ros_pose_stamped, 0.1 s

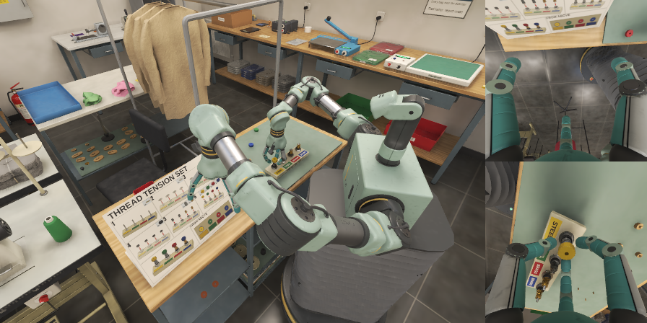R 391 -232 892, 0 0 -100, 79 -61 0, 35, tips 0 -25 146, 23 13 146, -22 13 147. L 503 215 1125, 0 0 -100, -9 -100 0, 142, tips 0 82 147, 71 -41 147, -71 -41 147. Base. Camera 306 666 1664, 20 -73 -66, -97 -24 -3
right_pose: {position: {x: 0.3906, y: -0.2320, z: 0.8919}, orientation: {x: 0.896, y: 0.443, z: 0.000, w: 0.000}}
right_gripper: {position: 0.0354}
right_thumb: {thumb_x: 0.0000, thumb_y: -0.0255, thumb_z: 0.1462}
right_index: {index_x: 0.0226, index_y: 0.0127, index_z: 0.1464}
right_middle: {middle_x: -0.0223, middle_y: 0.0127, middle_z: 0.1466}
left_pose: {position: {x: 0.5029, y: 0.2145, z: 1.1249}, orientation: {x: 0.999, y: -0.046, z: -0.001, w: 0.000}}
left_gripper: {position: 0.1421}
left_thumb: {thumb_x: 0.0000, thumb_y: 0.0820, thumb_z: 0.1466}
left_index: {index_x: 0.0711, index_y: -0.0410, index_z: 0.1465}
left_middle: {middle_x: -0.0711, middle_y: -0.0410, middle_z: 0.1465}
base: {forward: 0.0000, left: 0.0000, turn_left: 0.000}

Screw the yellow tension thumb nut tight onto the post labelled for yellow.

right_pose: {position: {x: 0.3907, y: -0.2319, z: 0.8922}, orientation: {x: 0.717, y: 0.697, z: -0.001, w: 0.000}}
right_gripper: {position: 0.0345}
right_thumb: {thumb_x: 0.0000, thumb_y: -0.0241, thumb_z: 0.1462}
right_index: {index_x: 0.0219, index_y: 0.0122, index_z: 0.1464}
right_middle: {middle_x: -0.0204, middle_y: 0.0117, middle_z: 0.1465}
left_pose: {position: {x: 0.5030, y: 0.2145, z: 1.1249}, orientation: {x: 0.999, y: -0.046, z: 0.000, w: 0.000}}
